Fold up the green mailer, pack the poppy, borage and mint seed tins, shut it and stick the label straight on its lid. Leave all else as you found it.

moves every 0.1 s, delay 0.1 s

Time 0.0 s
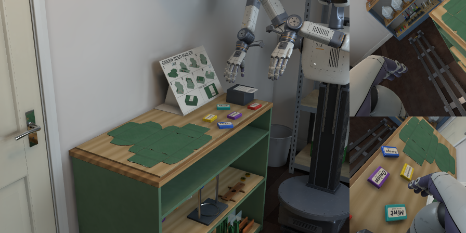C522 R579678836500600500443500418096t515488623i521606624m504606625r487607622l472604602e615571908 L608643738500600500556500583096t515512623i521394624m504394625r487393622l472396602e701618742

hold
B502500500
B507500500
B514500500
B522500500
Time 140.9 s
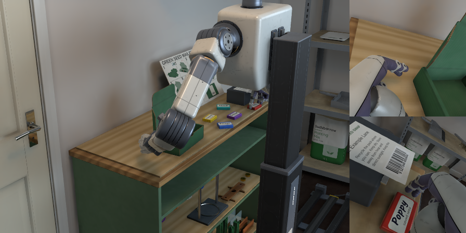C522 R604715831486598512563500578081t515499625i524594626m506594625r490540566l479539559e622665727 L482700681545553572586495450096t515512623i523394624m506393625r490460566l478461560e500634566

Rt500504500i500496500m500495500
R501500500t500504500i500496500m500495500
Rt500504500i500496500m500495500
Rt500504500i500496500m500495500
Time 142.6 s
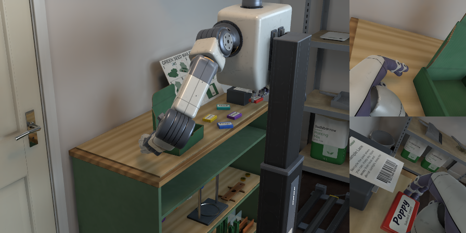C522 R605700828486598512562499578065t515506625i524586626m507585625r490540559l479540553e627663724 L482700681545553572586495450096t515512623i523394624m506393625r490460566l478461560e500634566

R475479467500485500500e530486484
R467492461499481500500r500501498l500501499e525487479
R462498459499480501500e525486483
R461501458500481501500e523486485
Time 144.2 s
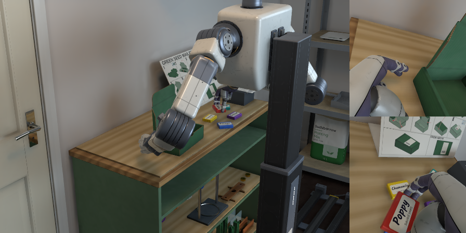C522 R547693762482598495469499595065t515506625i524586626m507585625r490543556l478542551e641655713 L482700681545553572586495450096t515512623i523394624m506393625r490460566l478461560e500634566

R461501459499482500500
R461501458499482500500e479512506
R461501458500481500500e478512514
R460501458500481501500e475513522
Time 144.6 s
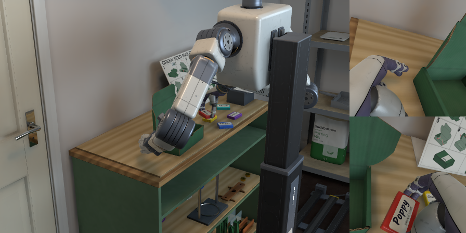C522 R531693744485598490445500584065t515506625i524586626m507585625r490543556l478542551e632661715 L482700681545553572586495450096t515512623i523394624m506393625r490460566l478461560e500634566

R461501458499482500500e471514520
R460500458499481500500e466514520
R460500458499481500500e463512522
R459501457500481501500e459511524
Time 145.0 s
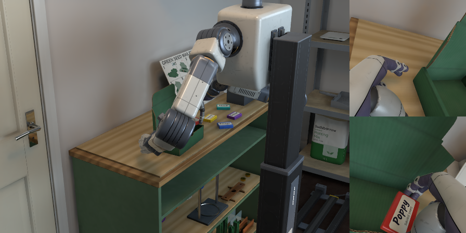C522 R515693727488598487425500566065t515506625i524586626m507585625r490543556l478542551e619666723 L482700681545553572586495450096t515512623i523394624m506393625r490460566l478461560e500634566

R462501460500483501500e458508523
R474500472499488500500e470505515
R489500489499495500500
R499500498
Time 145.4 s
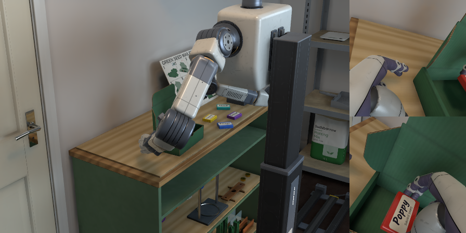C522 R503694713491598484414500550065t515506625i524586626m507585625r490543556l478542551e607668729 L482700681545553572586495450096t515512623i523394624m506393625r490460566l478461560e500634566

hold
hold
hold
R496519503
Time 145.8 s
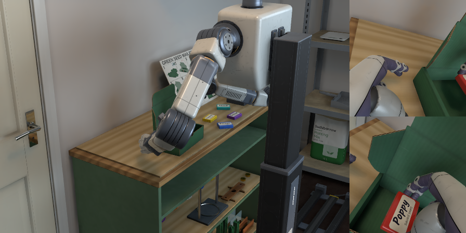C522 R503694713490598484413499550065t515506625i524586626m507585625r490543556l478542551e607668729 L482700681545553572586495450096t515512623i523394624m506393625r490460566l478461560e500634566

R493537504
R493544505
R493539504
R496529502
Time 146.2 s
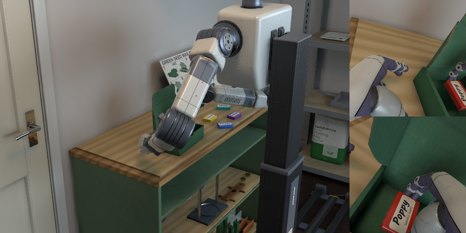C522 R501705714490598484413500550065t515506625i524586626m507585625r490543556l478542551e607668729 L482700681545553572586495450096t515512623i523394624m506393625r490460566l478461560e500634566

R498521501
R500511500
hold
hold
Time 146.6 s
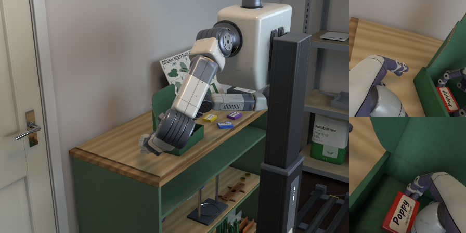C522 R499714715490598484414500550065t515506625i524586626m507585625r490543556l478542551e607668729 L482700681545553572586495450096t515512623i523394624m506393625r490460566l478461560e500634566

hold
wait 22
Rt500512500i500495500m499494500
Rt501500500i500499500m500499500
Rt500498500i500502500m500502500
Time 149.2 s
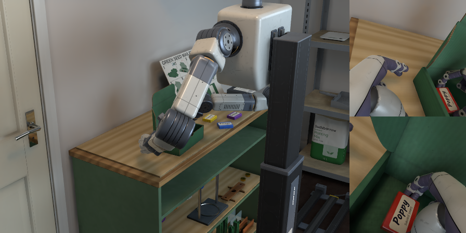C522 R500714715490598484414499550065t515505625i524586626m506586625r490543556l478542551e607668729 L482700681545553572586495450096t515512623i523394624m506393625r490460566l478461560e500634566

Rt500496500i500504500m500504500
Rt500493500i500508500m500510500r500499502l500499502
Ri500507500r501497503l500499504
Rt500497500m500505500r500499505l500499503
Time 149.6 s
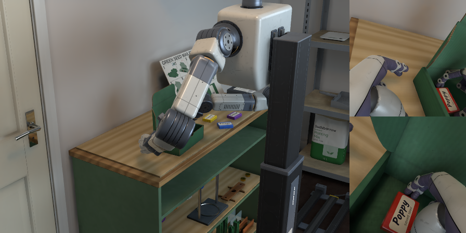C522 R500714715490598484414499550081t515498624i524593626m506594626r490542558l478541553e607668729 L482700681545553572586495450096t515512623i523394624m506393625r490460566l478461560e500634566

Rt500501500r500499503l501499505
R501488499r500501505
R504468497r500499505l501499504e501500504
R509453499
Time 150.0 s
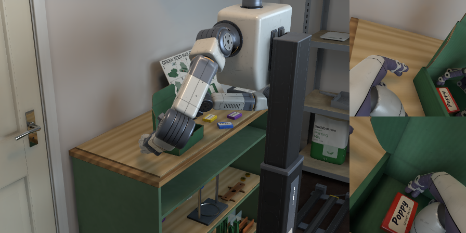C522 R500711715490598484414499550081t515499625i524595626m506595626r490541562l478540558e607668729 L482700681545553572586495450096t515512623i523394624m506393625r490460566l478461560e500634566

R515451503r500500502
R522459512500501499500r500500501
R530474522500503499500r500500501
R534488530501507498500
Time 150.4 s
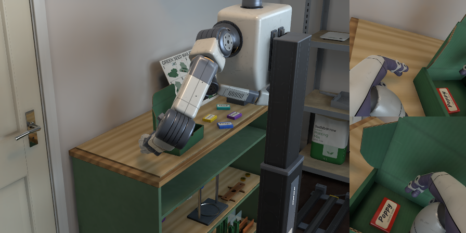C522 R507693718490598484414500551081t515499625i524595626m506595626r490541565l479539559e610668731 L482700681545553572586495450096t515512623i523394624m506393625r490460566l478461560e500634566

R536497533502513497500
R535501534502517497500e530490501
R537503536503519496500e531488500
R537504536503519496500e530487500
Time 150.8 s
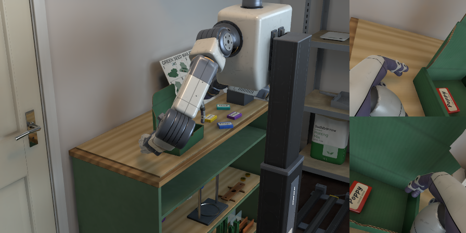C522 R523692733491599489427501569081t515499625i524595626m506595626r490540566l479539559e626663734 L482700681545553572586495450096t515512623i523394624m506393625r490460566l478461560e500634566

R538504537503519496500e529487497
R538504537503518496500e527487497
R538504537503518496500e525487497
R538504537503519496500e523487498
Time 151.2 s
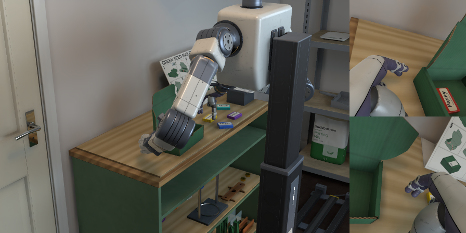C522 R539694748494600494447502585081t515499625i524595626m506595626r490540566l479539559e637657733 L482700681545553572586495450096t515512623i523394624m506393625r490460566l478461560e500634566

R538504537503519496500
R536504536503519496500
R535505535503519496500
R528511528502515497500
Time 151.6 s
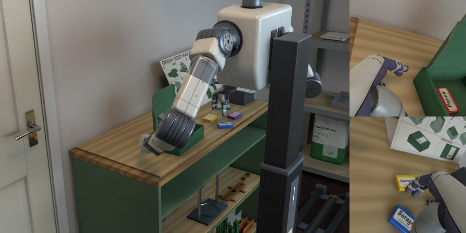C522 R554695763498600499472501596081t515499625i524595626m506595626r490540566l479539559e645652731 L482700681545553572586495450096t515512623i523394624m506393625r490460566l478461560e500634566

R518519517502508498500e507495498
R509520508501503499500
R503512503
hold
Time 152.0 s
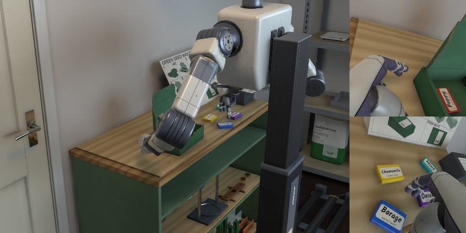C522 R559702768500600500479500598081t515499625i524595626m506595626r490540566l479539559e647651730 L482700681545553572586495450096t515512623i523394624m506393625r490460566l478461560e500634566

hold
hold
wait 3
R500519501t500503500i500498500m500497500
R501536501t500505500i500496500m500495500
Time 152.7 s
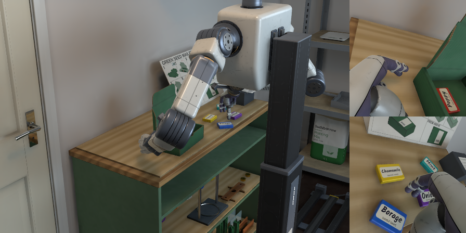C522 R559702768500600500479500598081t515499625i524595626m506595626r490540566l479539559e647651730 L482700681545553572586495450096t515512623i523394624m506393625r490460566l478461560e500634566

R502538500
R501526500t499504500i500497500m500495500e497503498
R500513500t499504500i500496500m500495500e498501501
Rt500504500m500495500e499500501
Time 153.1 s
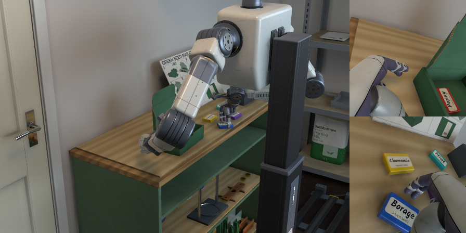C522 R559715768500600500479500598070t515504625i524590626m506589626r490540566l479539559e645652729 L482700681545553572586495450096t515512623i523394624m506393625r490460566l478461560e500634566

Rt500504500i500496500m500495500
Rt500504500i500496500m500495500
Rt500504500m500495500
Rt500504500i500496500m500495500
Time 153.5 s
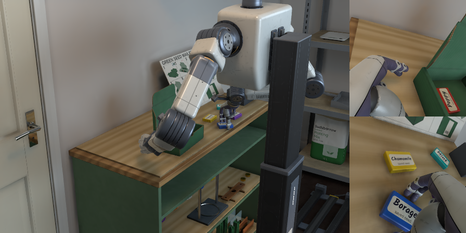C522 R559716768500600500479500598060t515509625i524585626m506583626r490540566l479539559e645652728 L482700681545553572586495450096t515512623i523394624m506393625r490460566l478461560e500634566

Rt500504500i500496500m500495500
Rt500504500i500496500m500494500
Rt500504500i500496500m500494500
Rt500504500i500495500m500494500
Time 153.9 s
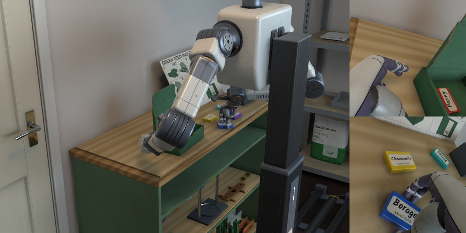C522 R559716768500600500479500598051t515513625i524581626m506577626r490540566l479539559e645652728 L482700681545553572586495450096t515512623i523394624m506393625r490460566l478461560e500634566

Rt500499500i500495500m500499500
Ri500495500
Ri500494500
Ri500494500
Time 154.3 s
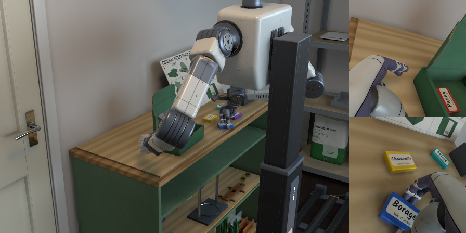C522 R559716768500600500479500598047t515513625i524575626m506575626r490540566l479539559e645652728 L482700681545553572586495450096t515512623i523394624m506393625r490460566l478461560e500634566

Rt500502500i500499500m500498500
Rt501512499i500497499m500495498r500500499l500500499
Rt501520497i499493498m500491497r500500497l500500497
Rt502524496i499489498m500490497l501500497
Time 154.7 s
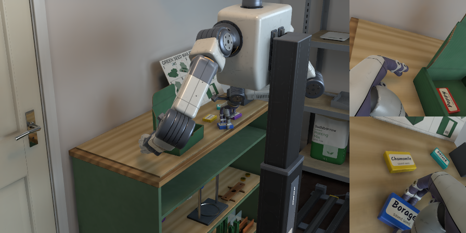C522 R559716768500600500479500598044t515514625i524573626m506573625r490540565l479539559e645652728 L482700681545553572586495450096t515512623i523394624m506393625r490460566l478461560e500634566

Ri499489498r500500497
Rt502523496i499487498m499488497r500500497l501501498
Rl501500498
Rr500500497l500500498
Rr500500497l500500498
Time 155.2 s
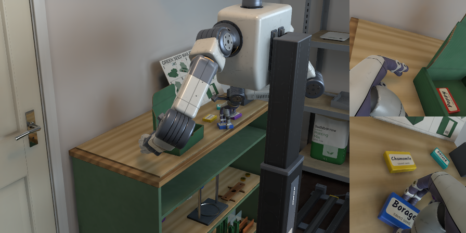C522 R559716768500600500479500598043t515515625i524573626m506572625r490540561l479540555e645652728 L482700681545553572586495450096t515512623i523394624m506393625r490460566l478461560e500634566

hold
Rr500501497l500501498
R500495500
R500476500
